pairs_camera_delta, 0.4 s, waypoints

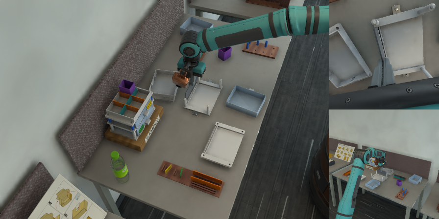R 121 -121 1535, 8 61 79, 90 29 -31, 1. Camera 1860, -8 -62 -78

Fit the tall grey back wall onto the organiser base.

position x=+2 y=+8 z=+11 rotation rx=-0.1 ry=-0.1 rz=+0.1 grip=-1
